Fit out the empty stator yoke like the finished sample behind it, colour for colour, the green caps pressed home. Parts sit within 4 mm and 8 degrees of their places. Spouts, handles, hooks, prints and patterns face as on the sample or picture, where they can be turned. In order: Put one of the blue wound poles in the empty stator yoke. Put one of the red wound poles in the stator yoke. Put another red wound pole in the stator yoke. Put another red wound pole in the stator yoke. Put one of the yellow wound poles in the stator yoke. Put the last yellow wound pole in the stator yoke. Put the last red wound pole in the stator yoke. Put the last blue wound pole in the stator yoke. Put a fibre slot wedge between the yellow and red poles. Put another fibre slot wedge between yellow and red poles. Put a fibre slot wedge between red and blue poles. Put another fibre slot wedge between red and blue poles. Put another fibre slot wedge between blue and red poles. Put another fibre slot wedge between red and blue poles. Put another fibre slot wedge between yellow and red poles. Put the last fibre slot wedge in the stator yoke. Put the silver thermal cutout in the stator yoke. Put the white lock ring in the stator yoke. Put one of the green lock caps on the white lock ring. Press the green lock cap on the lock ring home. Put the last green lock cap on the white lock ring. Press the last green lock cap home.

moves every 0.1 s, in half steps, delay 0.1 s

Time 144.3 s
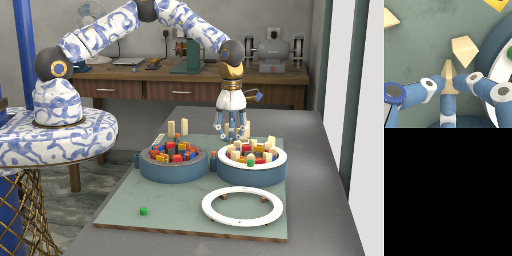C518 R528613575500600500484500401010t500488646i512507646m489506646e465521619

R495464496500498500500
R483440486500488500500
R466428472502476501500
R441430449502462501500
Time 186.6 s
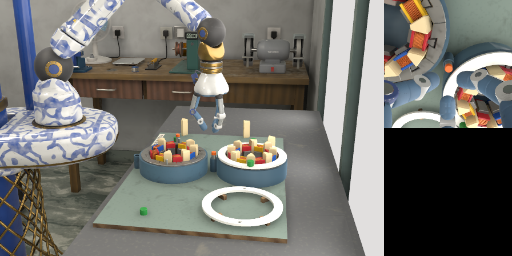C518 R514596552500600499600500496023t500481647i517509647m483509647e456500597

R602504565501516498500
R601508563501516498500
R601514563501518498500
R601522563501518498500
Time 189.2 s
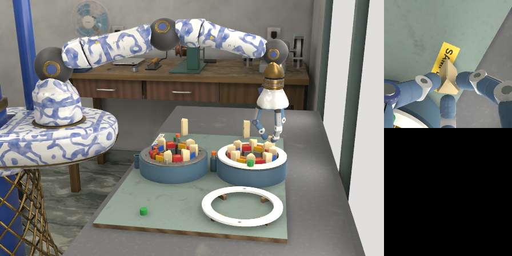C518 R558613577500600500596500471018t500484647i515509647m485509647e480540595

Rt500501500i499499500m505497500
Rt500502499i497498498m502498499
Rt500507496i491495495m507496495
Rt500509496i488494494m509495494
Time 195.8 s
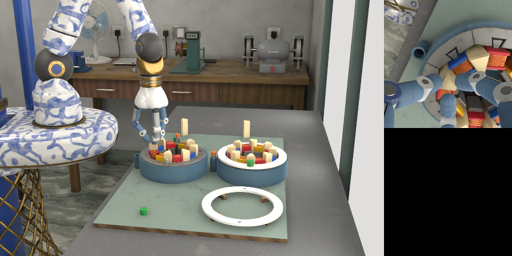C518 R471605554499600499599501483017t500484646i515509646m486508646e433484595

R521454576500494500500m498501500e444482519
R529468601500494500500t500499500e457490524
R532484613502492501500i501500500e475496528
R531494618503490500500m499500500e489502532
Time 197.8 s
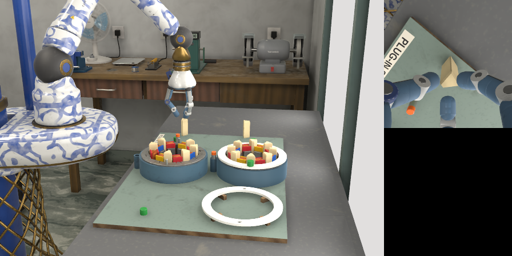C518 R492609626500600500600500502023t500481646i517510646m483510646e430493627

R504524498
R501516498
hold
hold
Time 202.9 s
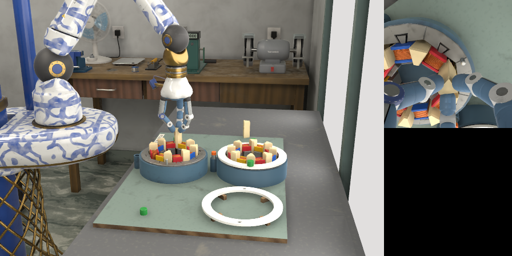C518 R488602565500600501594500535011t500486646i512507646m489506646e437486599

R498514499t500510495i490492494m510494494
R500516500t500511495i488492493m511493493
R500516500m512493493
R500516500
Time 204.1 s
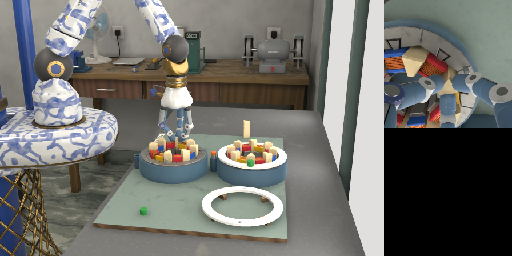C518 R488609565500600501594500535010t500487646i512507646m489506645e441489599

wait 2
R500500500t500506497i493495496m506496497
R500498500t500501500i499499500m501500500
R500498500t500499500i501500500m499500500
R500496500t500498500i501501500m499501500
R502486501t500498499i502501499m499501499
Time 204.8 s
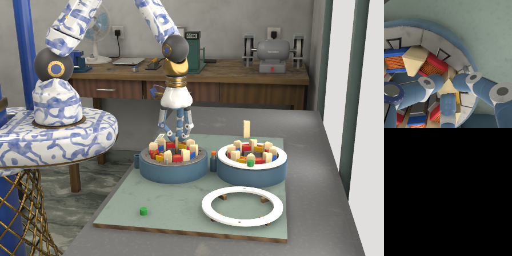C518 R488608565500600501594500535013t500485647i513507647m488507646e441489599

R506470505t500498499m498501499
R519454521500504500500t500497500i503502500m497502500
R535446536500508500500m496502501
R559456558500512500500e501508537
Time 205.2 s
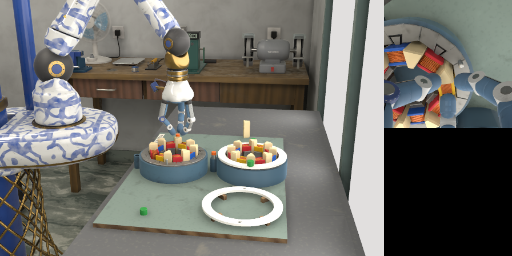C518 R490603567500600501594500534018t500482646i515509646m486508645e438487600

R576472574500514500500t500499500
R586488585500516500500i501500500
R586496588500518500500
R587500586500518500500
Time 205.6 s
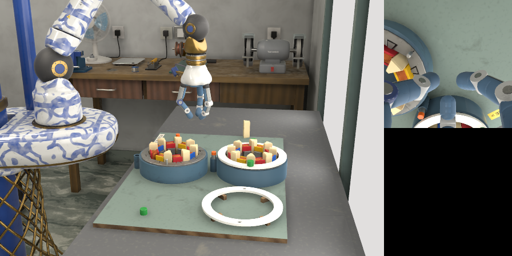C518 R504596581500600500597500525022t500481646i516510646m484509646e441491608

R589502587501516498500
R589506587501516498500
R587510586501518498500
R586520585501518498500e553572533
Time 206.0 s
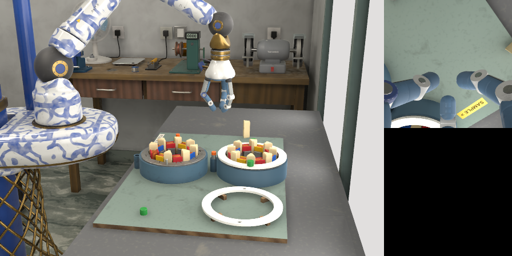C518 R523596599499600499599501512022t500481646i517510646m484509646e450501617

R581528581503516497500e553578527
R567540567504512498500e547574518
R549548547504510498500
R530544527501506498500
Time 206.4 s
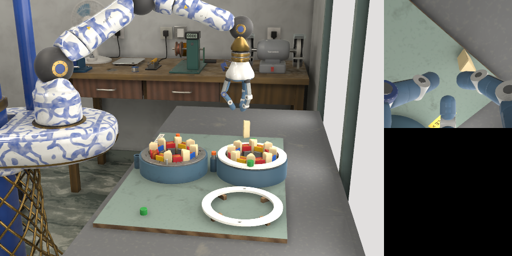C518 R539601616499600500600501500022t500481646i517510646m484509646e461517623

R515534510
R504518501
hold
hold
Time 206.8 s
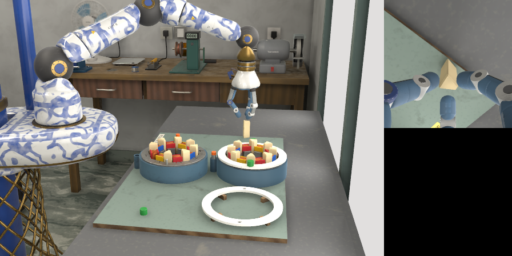C518 R544608619499600500600501498022t500481646i517510646m484509646e465524624

hold
R505506491
R509514486500498500500
R507522488
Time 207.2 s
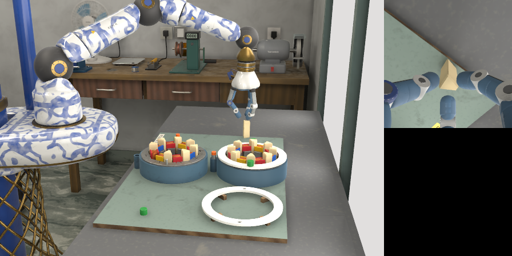C518 R544609619500600500600500498022t500481646i517510646m484509646e465524623

R503526497
R500516500
hold
hold
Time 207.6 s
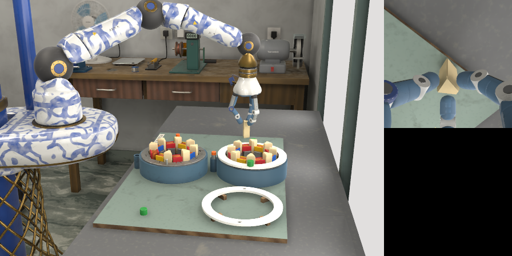C518 R545613617500600500600500499022t500481646i517510646m484509646e467527623

hold
R500500500t500502500i498499500m502499500
Rt500504500i496498500m503498500
Ri496498500m504498500
Rt500504500i496498500m504498500
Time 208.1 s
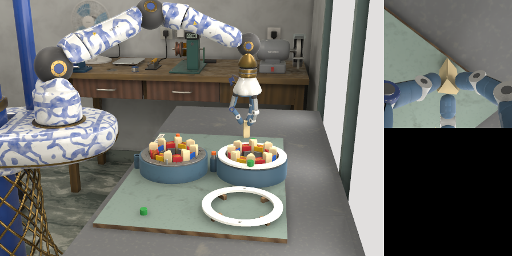C518 R545613617500600500600500499017t500483646i515508647m486508646e467527623

Rt500504500i496497500m504498500
Rt500499500i500500499m504498500
Rt500502499i496498498m503498499
Rt500507497i491495495m507496496
Rt500508496i489494494m508495494
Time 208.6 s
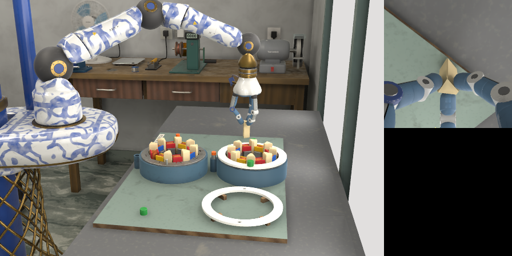C518 R545613617500600500600500499014t500484647i514508647m489507647e467527623

Ri490494495
hold
hold
R498484499m508496496
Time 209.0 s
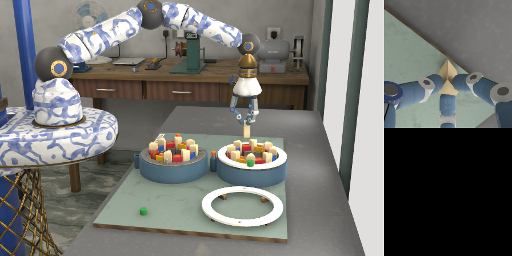C518 R545613617500600500600500499012t500486646i512507646m489506646e467527623

R497468495
R486446486501496498500
R473432473500492500500
R454426452500488500500
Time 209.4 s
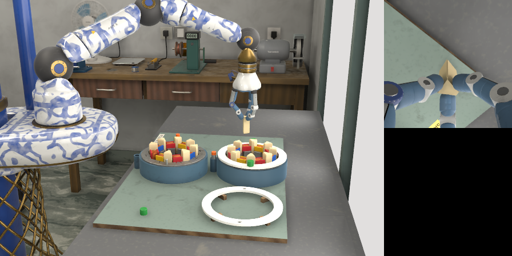C518 R544607616500600500600500500012t500486646i512507646m489506646e465522622

R439434432500484500500
R425448418499482502500t500508497i489493494m510495495e446424477
R420464412499480502500t500509496i488492493m512494494e447432473
R415476411499478502500t500510495i487492492m512493493e448438466
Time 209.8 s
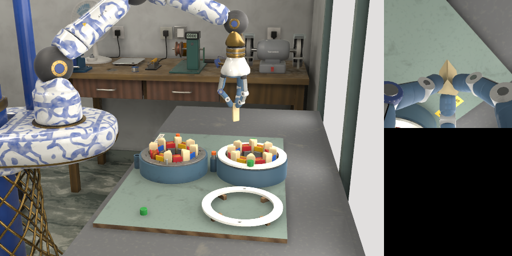C518 R534595606501600501600499509012t500486646i512507646m489506646e455506618

R415484408500478503500e450442460
R413490407499478504500
R413496407497478503500m512494493
R413498407499478502500
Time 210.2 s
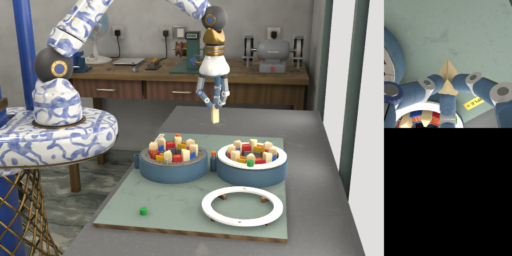C518 R514590585500600501597500526011t500486646i512507646m489506646e444493610

R415498408499478502500
R415500408499478502500
R415500408499478502500
R415502408499478502500
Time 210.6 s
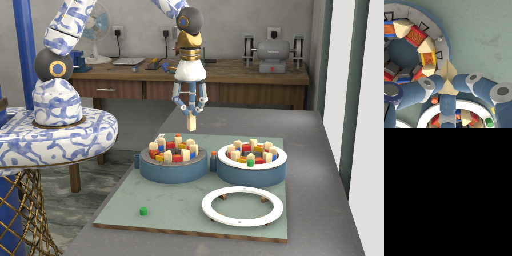C518 R496590566500600501591500541011t500486646i512507646m489506646e435485599

R417506409499478502500
R428514421499480502500
R442522438499484502500e502500481
R463526460
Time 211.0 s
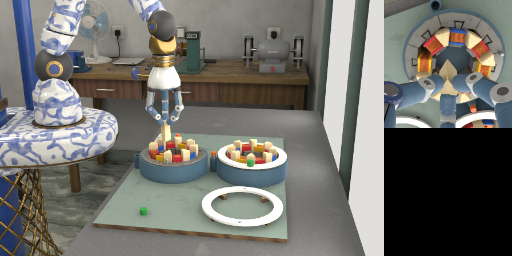C518 R478592548500600502583499555011t500486646i512507646m489506646e428482589

R482526481499496502500
R493516492t500508496i489493494m510495494
R500506497499500502500t500506498i491494496m508496496
Rt500506497
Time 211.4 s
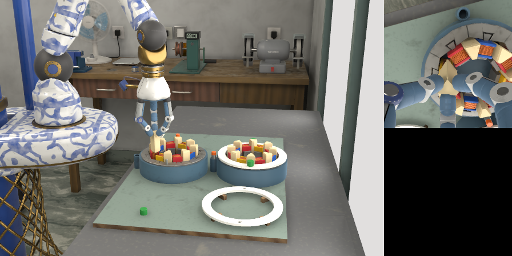C518 R473597542499600501581500559011t500486646i512507646m489506646e431483588

Ri491494495
hold
R499502502500500503500
R499506502502502504500
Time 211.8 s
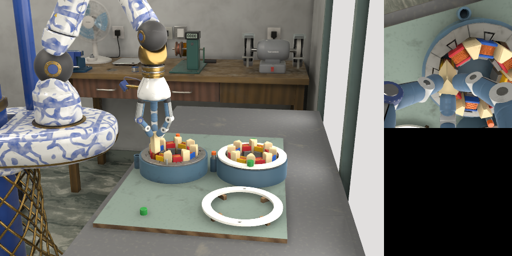C518 R473597542498600501581501559011t500486646i512507647m489506646e431483588

R502508501
R500510500
R500510500
R500512500
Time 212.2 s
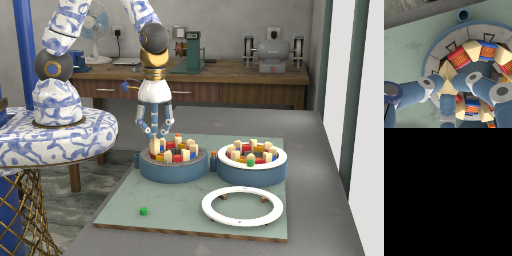C518 R473598542497600502581502558011t500486646i512507647m489506646e434484588

R500512500
R500512500
R500510500
R498510499
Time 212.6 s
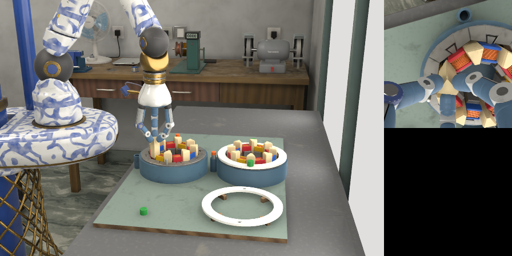C518 R473601542497600502581502558011t500486646i512507647m489506646e436485588

R498510499
R500512500
R500514500t500508497i489493494m510495495
R499516502t500509496i487493493m511494494
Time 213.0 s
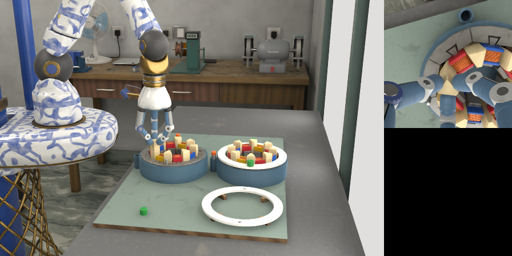C518 R473603542497600502581502558011t500486646i512507646m489506646e437486588

R499516502t500510495m512493493
R500516500
R500516500i487492493
R500516500
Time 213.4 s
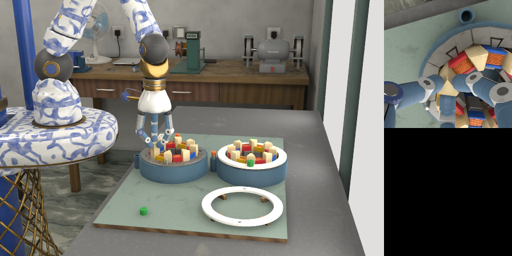C518 R473605542497600502581502558011t500486646i512507646m489506645e438486587

R500518500
R500518500
R500516500
R500514500
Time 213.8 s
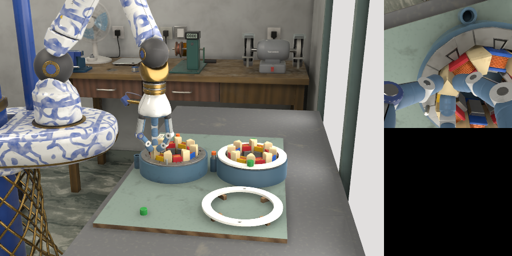C518 R473608542497600502581502558011t500486646i512507646m489506645e440487587

hold
hold
hold
R500502500t500505498i493495496m507497497
R500498500t500501500i499499500m501500500
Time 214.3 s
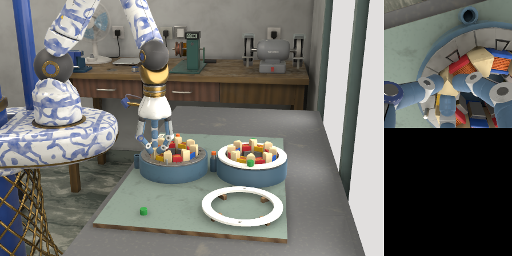C518 R473609542497600502581502558011t500486646i512507646m489506646e441488586

Rt500499500i501500500m499500500
R500498500t500499500i501501500m499500500
R500486503t500498499i502501499m499501499
R502472507m499501499
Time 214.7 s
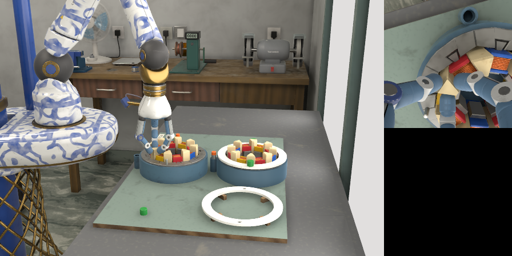C518 R473608542497600502581502558015t500484646i514508647m487507646e441488586

R504462527500504500500t500499500i502501500m498501500
R510462552500508500500t500499501m497502501
R517472581498512499500t500498501
R522486603498516499500e465488544
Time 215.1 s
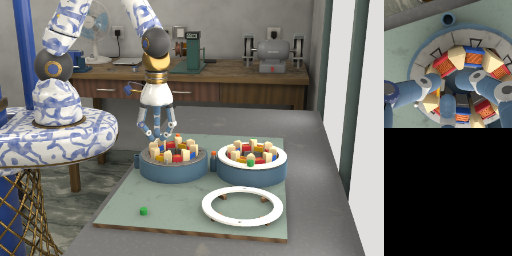C518 R475601550497600501584502555019t500483646i515509646m485508646e434484590

R525494615498518499500e473494545
R525498618501518498500e479498542
R525502618501518498500
R525508618501518498500
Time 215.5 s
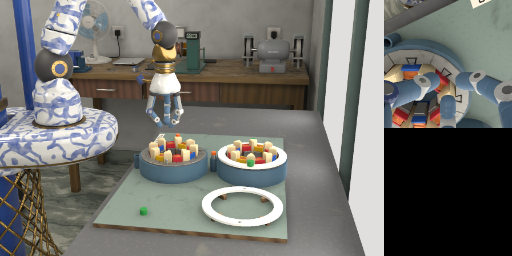C518 R480600574499600500590501544021t500481646i516509646m484509646e427482599

R525520615501518498500
R522532606501516498500
R517546584501514498500
R513554557501510498500
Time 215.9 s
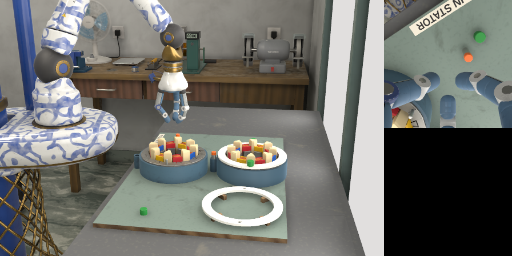C518 R485605597499600500595501532021t500481646i516509646m484509646e428485609

R507548529
R504534511501502498500
R500518503
hold
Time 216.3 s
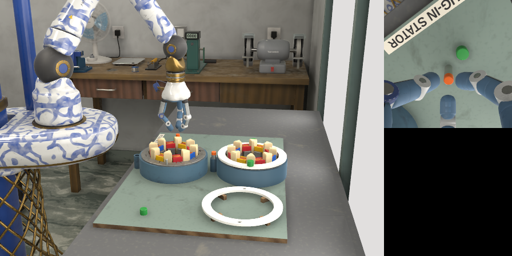C518 R487614603500600500596500529021t500481646i516509646m484509646e434490615

hold
hold
R504506495
R508514493
R507520495
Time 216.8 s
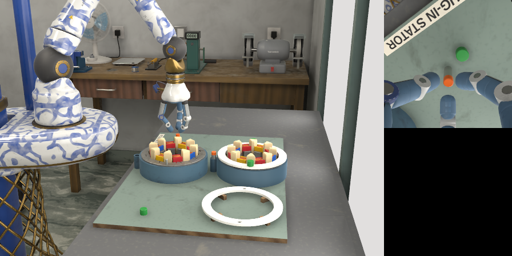C518 R487614603500600500596500529021t500481646i516509646m484509646e435490616

R501522498
R498516499
hold
hold
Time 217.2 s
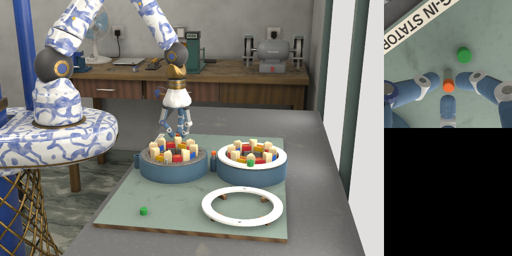C518 R488619602500600500596500529021t500481646i516509646m484509646e439492616

hold
Rt500505500i496498500m504498500
hold
Rt500505500i496498500m504498500
Rt500505500i496498500m504498500
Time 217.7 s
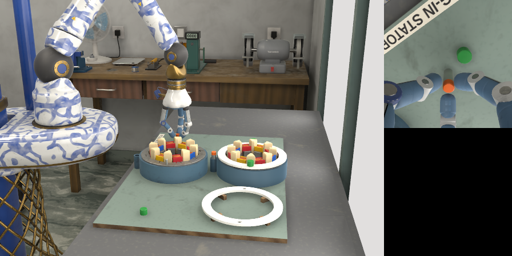C518 R488619602500600500596500529015t500485647i513508646m487508646e439492616

Rt500505500i496498500m504498500
Rt500499500i500499500m502499500
Rt500503498i496497497m504497497
Rt500507496i491495495m508495495
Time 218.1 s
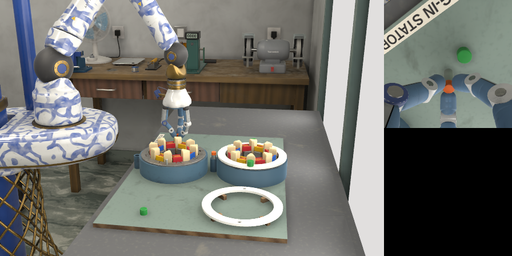C518 R487619602500600500596500529010t500488647i512507647m489507647e439492616

Rt500510495i488494493m510494493
Rt500508496i491495495m508496495
Rt500506497i493495496m506497497
hold
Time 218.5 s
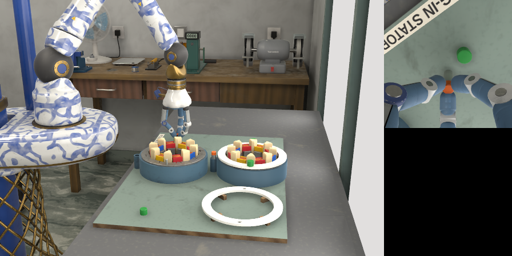C518 R488619602500600500596500529008t500488646i510507646m490506646e439492616

hold
R500484497e489494504
R497466495500502500500
R488446483500506500500
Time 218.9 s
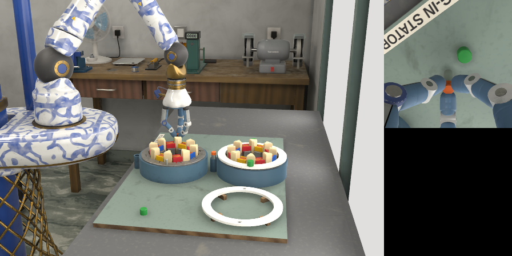C518 R488618602500600500596500529008t500488646i510506646m490506646e438492616

R478434464500510500500
R462436436500518500500i492495496m508495496
R448450412499526502500t500507497i491494495m509495495
R439470397499530502500t500508496i490493494m510494494
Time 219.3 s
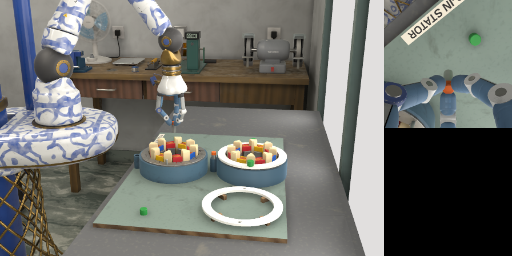C518 R483605594501600500598499522008t500488646i510506646m490506646e427484609

R436488392499530502500
R434498390499532502500
R435504393499530502500m509495495e490494468
R443514405499528502500e509500482
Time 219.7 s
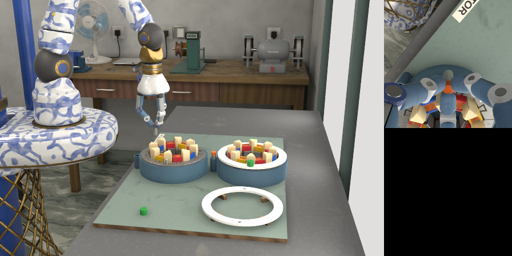C518 R470601573501600501600499500008t500488646i510506646m490506646e419479597

R455524422496522502500
R472528449496514502500
R486526473499508502500
R493518489
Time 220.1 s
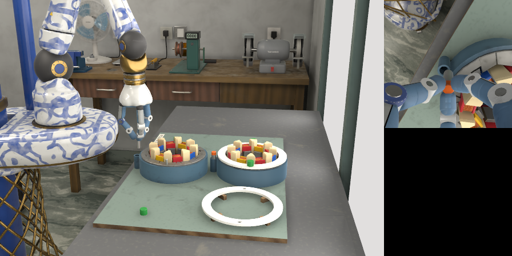C518 R460605557500600500599500484008t500488646i510506646m490506646e423480594

hold
hold
hold
R502502501
